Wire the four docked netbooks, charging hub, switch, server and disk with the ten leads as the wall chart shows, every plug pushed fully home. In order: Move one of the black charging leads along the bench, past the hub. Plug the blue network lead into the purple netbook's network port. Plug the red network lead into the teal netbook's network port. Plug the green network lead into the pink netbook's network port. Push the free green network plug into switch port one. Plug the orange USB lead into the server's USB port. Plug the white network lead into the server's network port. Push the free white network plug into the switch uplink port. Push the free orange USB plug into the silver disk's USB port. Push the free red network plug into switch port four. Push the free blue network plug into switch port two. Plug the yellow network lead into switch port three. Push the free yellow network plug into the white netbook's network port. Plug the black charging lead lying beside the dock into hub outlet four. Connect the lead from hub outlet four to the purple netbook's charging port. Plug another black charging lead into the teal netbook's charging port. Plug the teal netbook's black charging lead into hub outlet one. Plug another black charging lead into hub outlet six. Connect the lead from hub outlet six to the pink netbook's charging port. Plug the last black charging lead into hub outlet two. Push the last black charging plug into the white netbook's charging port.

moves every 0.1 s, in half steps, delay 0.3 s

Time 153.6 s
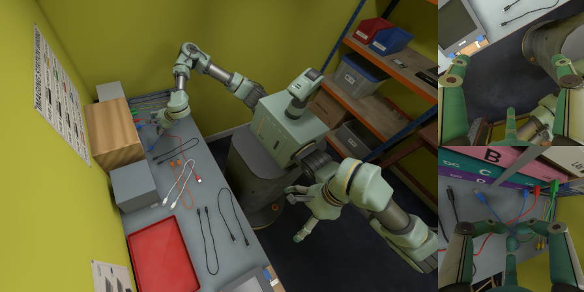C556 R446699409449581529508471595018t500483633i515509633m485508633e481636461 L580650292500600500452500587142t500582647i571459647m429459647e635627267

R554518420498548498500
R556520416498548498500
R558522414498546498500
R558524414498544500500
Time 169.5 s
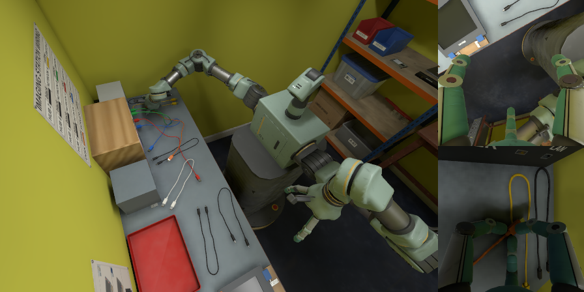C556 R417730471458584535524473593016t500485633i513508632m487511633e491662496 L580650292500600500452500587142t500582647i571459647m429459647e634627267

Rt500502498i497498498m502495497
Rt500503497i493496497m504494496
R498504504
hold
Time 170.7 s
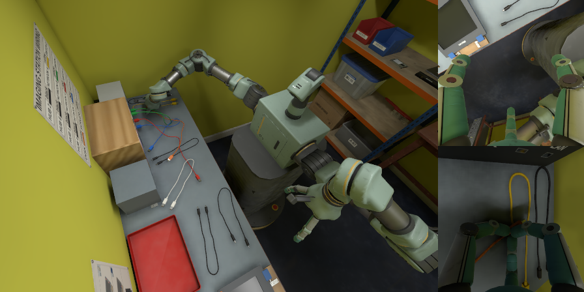C556 R417730471459584535524472593006t500489631i507504629m489509632e491662496 L580650292500600500452500587142t500582647i571459647m429459647e634627267

R500482502t500502499
R502474500
R502466500t500501500i500500501m501499500
R504460500
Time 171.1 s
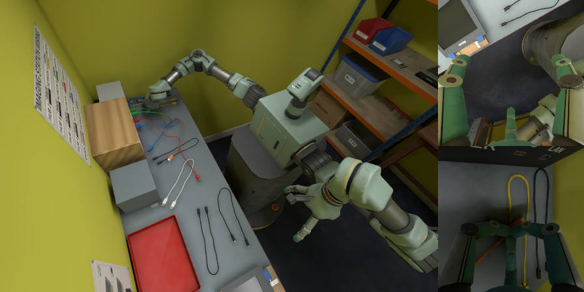C556 R416730471458584535524472593003t500490631i507504630m490506631e492662496 L580650292500600500452500587142t500582647i571459647m429459647e635627267

R502458500
R502462500
R502472500m502499499
hold
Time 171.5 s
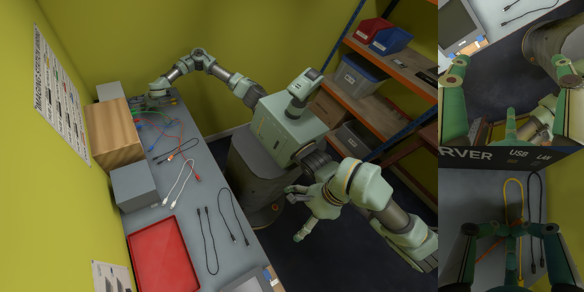C556 R416725471458584535524473593003t500490632i507504630m490506632e492660497 L580650292500600500452500587142t500582647i571459647m429459647e635627267

Rt500502499
Ri499500500
Rm502498499
Ri499499500
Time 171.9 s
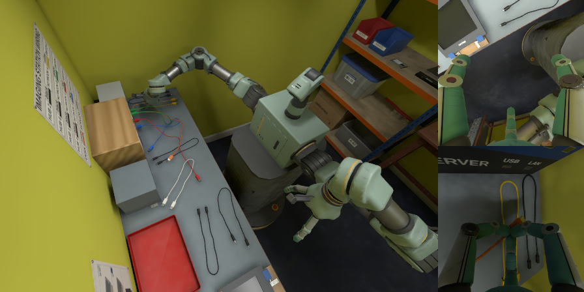C556 R416721471458584535524473593003t500490632i507504630m491506632e493659497 L580650292500600500452500587142t500582647i571459647m429459647e635627267

R502496500500494500500t500502499i499499499m503497498
R502496500500486500500i498499499
R504494502500474500500t500503498i498499499m504497497
R504494502500464502500
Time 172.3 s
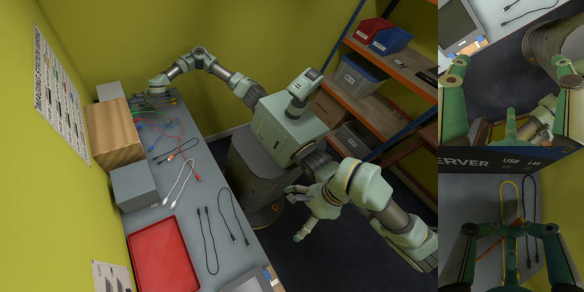C556 R417721471458584535524473593003t500490632i506504631m491506632e493659497 L580650292500600500452500587142t500582647i571459647m429459647e635627267

R502494502502456502500
R502494502502452502500
R498494502502450502500
R494496502500450502500
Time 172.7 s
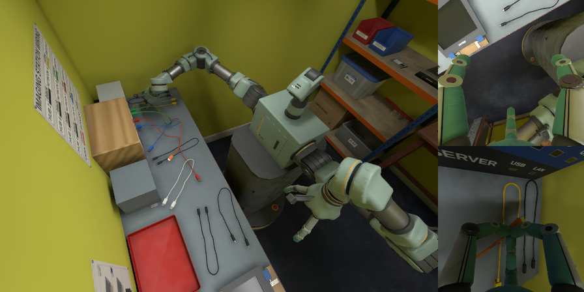C556 R417720471453584529510472596002t500490632i506504630m491506632e495660501 L580650292500600500452500587142t500582647i571459647m429459647e635627267

R490498503500452502500
R490498505500452502500
R490498503500452502500
R490498503500450504500
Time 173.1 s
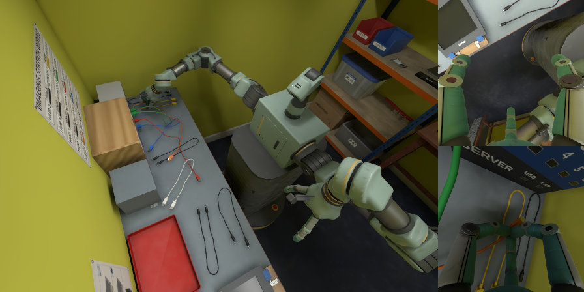C556 R415720471446583515483472594002t500490632i506504630m491506632e501663506 L580650292500600500452500587142t500582647i571459647m429459647e635627267

R488500501500450502500
R486500501500450502500
R482502499500452502500
R482504501500454504500
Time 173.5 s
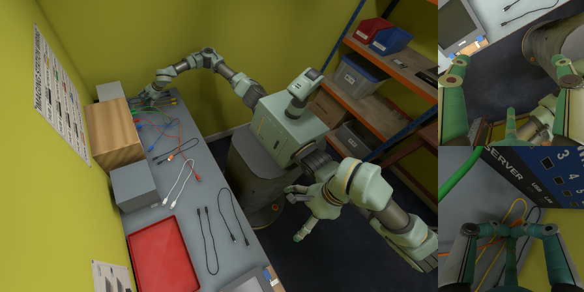C556 R413720471443582500458471586002t500490632i506504630m491506632e505666510 L580650292500600500452500587142t500582647i571459647m429459647e635627267

R482504501500458504500
R482502499500464504500
R480504497500472502500
R474504494500482502500
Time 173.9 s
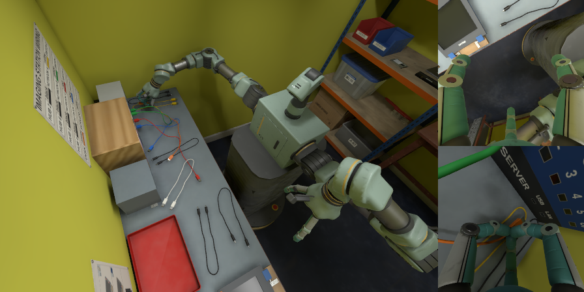C556 R411721471444582487439471574002t500490632i506504630m491506632e506667511 L580650292500600500452500587142t500582647i571459647m429459647e635627267

R470506494500490502500
R470506494
R478504494
R488502495
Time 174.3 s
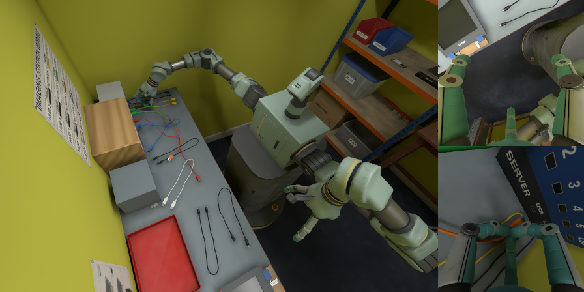C556 R407722470447581477428470562002t500490632i506504630m491506632e504667510 L580650292500600500452500587142t500582647i571459647m429459647e635627267

hold
hold
R502496500
hold
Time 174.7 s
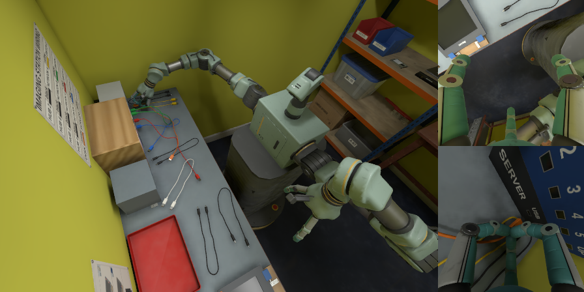C556 R403724469447581476427470561002t500490632i506504630m491506632e500666507 L580650292500600500452500587142t500582647i571459647m429459647e635627267

hold
hold
hold
hold
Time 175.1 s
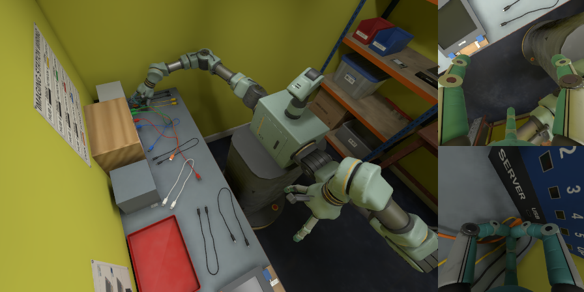C556 R403724469446581476427470561002t500490632i506504630m491506632e500666506 L580650292500600500452500587142t500582647i571459647m429459647e635627267

hold
hold
hold
R498496498506494502500
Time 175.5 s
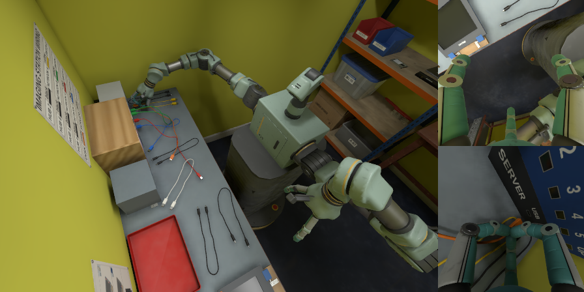C556 R402724469446581476427470561002t500490632i506504630m491506632e500666506 L580650292500600500452500587142t500582647i571459647m429459647e635627267

R494494494508490505500
R493494491510488507500e487490487
R493494491508490507500
R494494496506494504500
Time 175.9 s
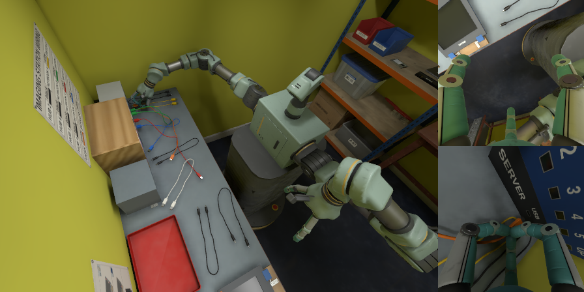C556 R402724469446581476426468559002t500490632i506504630m491506632e500666506 L580650292500600500452500587142t500582647i571459647m429459647e635627267

R498494498
hold
hold
hold
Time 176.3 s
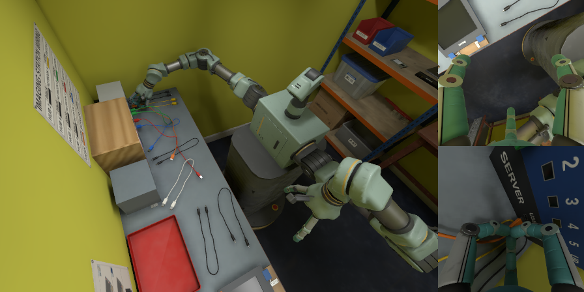C556 R401724468445580477424464554002t500490632i506504630m491506632e499665505 L580650292500600500452500587142t500582647i571459647m429459647e635627267

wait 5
R502496498
R500496496
R498498496498500502500
R496498498
R496500500
R496500502500500500500
